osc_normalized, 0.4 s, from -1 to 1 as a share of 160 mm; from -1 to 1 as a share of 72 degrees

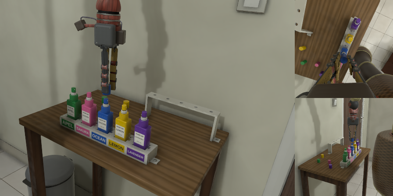R 494 -106 191, 0 0 -100, -76 -64 -1, 23. Base. Camera 110 -671 433, 65 66 -38, 73 -68 9

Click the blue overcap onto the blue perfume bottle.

[0.001, -0.001, -0.177, 0.001, 0.006, -0.107, 0.81, 0.000, 0.000, 0.000]
